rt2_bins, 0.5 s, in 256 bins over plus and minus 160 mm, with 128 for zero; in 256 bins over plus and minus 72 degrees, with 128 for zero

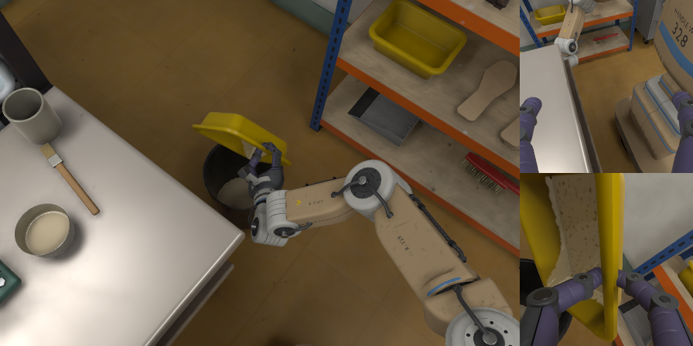R 573 -488 525, 64 -71 -31, -46 -67 59, 0, tips 0 -8 145, 0 7 145. L 383 103 903, -27 -80 -54, -94 33 -1, 126, tips 0 75 146, 0 -74 147. Camera 278 -80 1516, 24 -33 -91, -78 -62 1

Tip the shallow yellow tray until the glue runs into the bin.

0 128 128 128 128 128 128 255 128 128 128 128 128 128 128 128 128 128 128 128 0 128 128 128 128 128 128
